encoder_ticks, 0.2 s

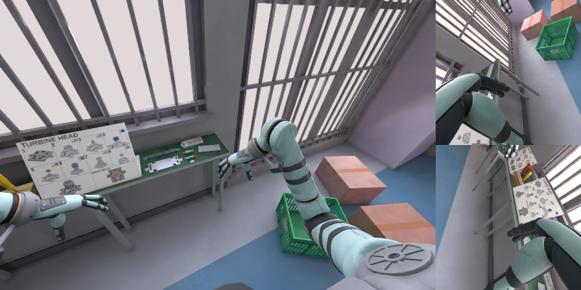R joints 26 29 4 122 115 -136 30, 399 -212 1065, 0 0 -100, 50 87 0, 81, tips 13 -10 103, 20 89 104, 5 90 105. L joints 25 30 5 123 116 -136 31, 395 218 1065, 0 0 -100, -51 86 0, 81, tips 13 10 103, 20 -89 104, 5 -89 105. Torso joints 342. Base. Head -20 37. Camera 94 -30 1483, 72 -28 -63, -35 -94 1
2339,2379,2099,3436,3358,496,2394,81,13,-10,103,20,89,104,5,90,105,2329,2386,2109,3444,3362,495,2399,81,13,10,103,20,-89,104,5,-89,105,342,0,0,2048,1816,2471

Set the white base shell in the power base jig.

2341,2378,2099,3431,3357,495,2391,81,13,-10,103,20,89,104,5,90,105,2331,2384,2108,3439,3361,495,2397,81,13,10,103,20,-89,104,5,-90,105,342,3,0,2048,1816,2471
